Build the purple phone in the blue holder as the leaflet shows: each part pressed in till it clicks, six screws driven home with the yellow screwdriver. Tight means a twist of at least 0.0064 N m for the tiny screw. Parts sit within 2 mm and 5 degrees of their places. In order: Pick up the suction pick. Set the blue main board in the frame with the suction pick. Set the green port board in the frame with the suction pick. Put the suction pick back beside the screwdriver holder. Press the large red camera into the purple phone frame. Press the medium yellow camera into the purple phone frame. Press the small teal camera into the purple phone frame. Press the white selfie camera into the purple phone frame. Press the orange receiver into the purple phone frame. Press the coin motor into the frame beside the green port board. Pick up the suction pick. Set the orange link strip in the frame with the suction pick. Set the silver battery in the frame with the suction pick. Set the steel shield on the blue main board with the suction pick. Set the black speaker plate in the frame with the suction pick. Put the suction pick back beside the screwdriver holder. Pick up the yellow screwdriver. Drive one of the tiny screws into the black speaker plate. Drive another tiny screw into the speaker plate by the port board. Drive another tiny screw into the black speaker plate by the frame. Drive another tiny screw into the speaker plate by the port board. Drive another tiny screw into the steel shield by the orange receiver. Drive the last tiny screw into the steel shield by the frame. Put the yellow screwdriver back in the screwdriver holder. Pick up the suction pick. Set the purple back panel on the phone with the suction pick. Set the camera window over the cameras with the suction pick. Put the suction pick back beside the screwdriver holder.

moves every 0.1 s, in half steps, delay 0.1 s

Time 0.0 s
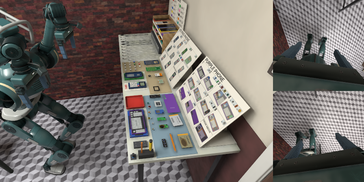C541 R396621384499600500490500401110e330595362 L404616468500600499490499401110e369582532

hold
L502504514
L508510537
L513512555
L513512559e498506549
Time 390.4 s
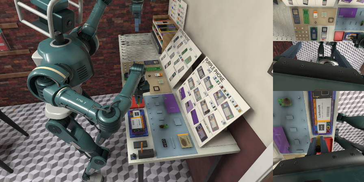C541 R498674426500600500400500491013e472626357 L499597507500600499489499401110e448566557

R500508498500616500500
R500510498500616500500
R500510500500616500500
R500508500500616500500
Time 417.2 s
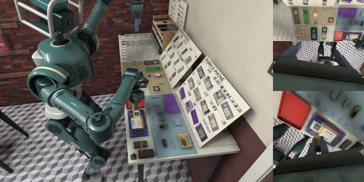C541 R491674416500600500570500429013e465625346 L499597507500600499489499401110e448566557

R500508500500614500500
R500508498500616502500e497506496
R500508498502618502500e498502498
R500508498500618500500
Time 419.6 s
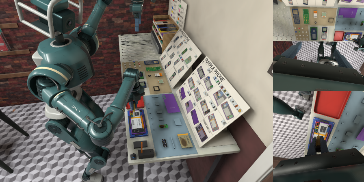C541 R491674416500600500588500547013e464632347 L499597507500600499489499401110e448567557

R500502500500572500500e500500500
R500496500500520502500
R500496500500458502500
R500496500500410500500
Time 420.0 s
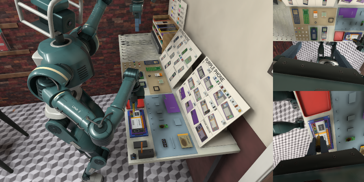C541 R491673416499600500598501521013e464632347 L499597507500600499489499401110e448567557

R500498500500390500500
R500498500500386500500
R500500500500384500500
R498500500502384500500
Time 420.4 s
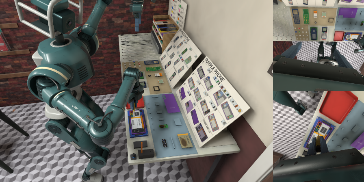C541 R491673416500600500551500586013e465631347 L499597507500600499489499401110e448567557

R498500500502384500500
R500500498500384500500
R502500498500382498500
R502500500500382500500
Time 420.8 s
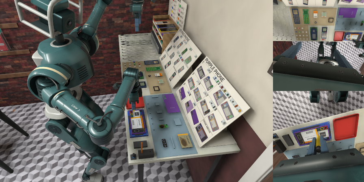C541 R491673415499600500479500598013e464630347 L499597507500600499489499401110e448567557

R500500500500384500500
R500500500500384500500
R500500498500384500500
R500500498500382500500
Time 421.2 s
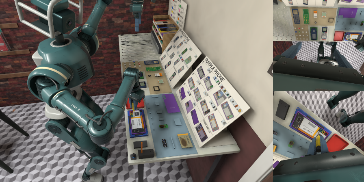C541 R491673415500600500408500538013e464629346 L499597507500600499489499401110e448567557

R500500500500384500500
R502500500500386500500
R502500502500384500500
R500500500500384500500
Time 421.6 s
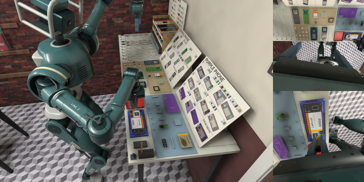C541 R491673415500600500410500456013e464628346 L499597507500600499489499401110e448567557

R500500500500384500500
R500500500500384500500
R500500502500384500500
R500500502500382500500
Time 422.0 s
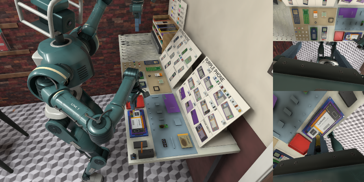C541 R491673415500600500474500404013e464627346 L499597507500600499489499401110e448567557

R500500500498382500500e502486500
R500502500498382500500
R500502502500384500500
R500504502500392500500
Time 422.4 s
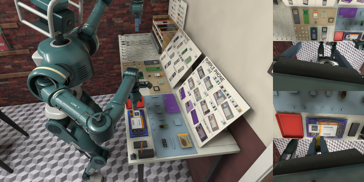C541 R491673416500600500556500417013e465625346 L499597507500600499489499401110e448566557

R500504500500432500500
R500504500
R500506498500496500500
R500508498
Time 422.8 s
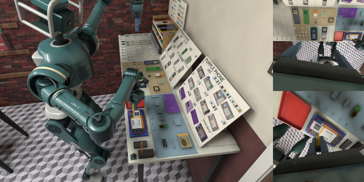C541 R491674416500600500578500438013e465625346 L499597507500600499489499401110e448566557

hold
hold
hold
hold
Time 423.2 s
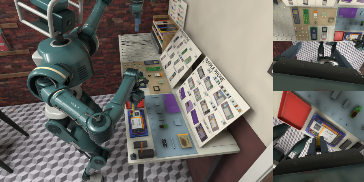C541 R491674416500600500579500438013e465625346 L499597507500600499489499401110e448566557

hold
R500508500498548500500
R502508498500596500500
R502508498500616500500
R500508498500618502500
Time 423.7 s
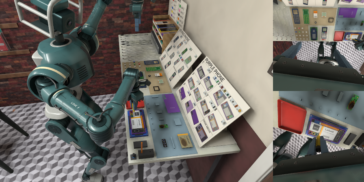C541 R491674416500600500554500416013e465626346 L499597507500600499489499401110e448566557

R500508498500618502500
R500508498500618500500
R498508498500618500500
R498508498500620500500
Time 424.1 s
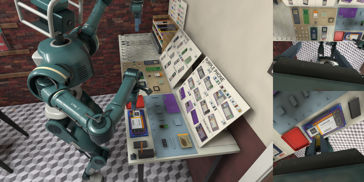C541 R492674415500600500462500407013e464627346 L499597507500600499489499401110e448566557

R498508498500618502500
R498508500500618502500e500504502
R498508500500618502500
R498508500500620500500
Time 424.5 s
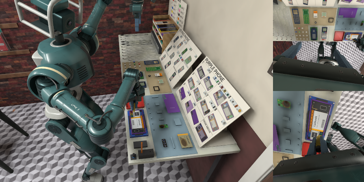C541 R491674415500600500410500457013e464628346 L499597507500600499489499401110e448566557

R498508500500618500500
R498508500502616500500
R498508500502618500500
R498508502500618500500
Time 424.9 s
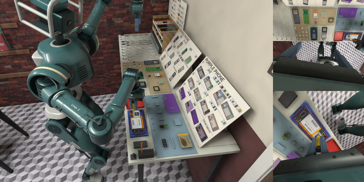C541 R491674415500600500413500550013e464630346 L499597507500600499489499401110e448566557

R500508502500618502500
R500508502502620502500
R500508500502620500500
R500508502500618500500e498508498
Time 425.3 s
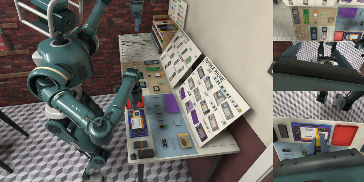C541 R491674415499600500471500596013e464632347 L499597507500600499489499401110e448566557

R500508502500618500500e500504502
R500508502500620500500
R500508500500618500500
R502508500500618500500e500494498
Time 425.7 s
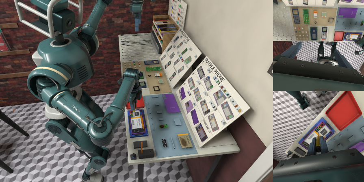C541 R491674416500600500553500585013e464633347 L499597507500600499489499401110e448567557

R502508500500620500500e502486500
R502508500500610500500e500496498
R500502500500570500500
R500498500500520500500
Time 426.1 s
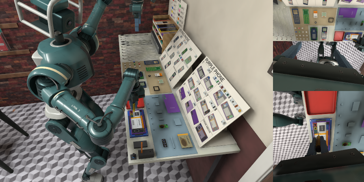C541 R491674416500600500599500512013e464631347 L499597507500600499489499401110e448566557

R500496500500460500500
R500494500500412500500
R500498500500388500500
R500500498500384500500
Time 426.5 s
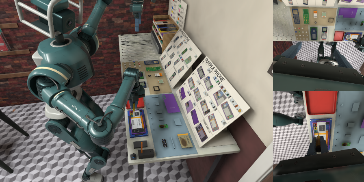C541 R491673416500600500592500538013e464631347 L499597507500600499489499401110e448566557

R500500498500386500500
R500500500500384500500
R500500500500382500500
R500500500500384500500
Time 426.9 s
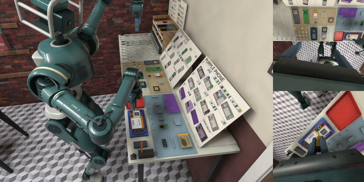C541 R491673416500600500521500598013e465629347 L499597507500600499489499401110e448566557

R500500498500386500500
R500500498500386500500
R500500500502384500500
R500500500502384500500
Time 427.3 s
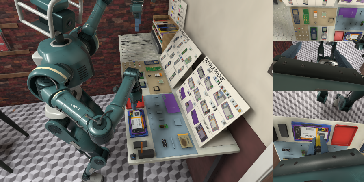C541 R491673415500600500441500581013e464628346 L499597507500600499489499401110e448566557

R500500500500384500500
R500500500500382500500
R500500500500384500500
R502500500500384500500
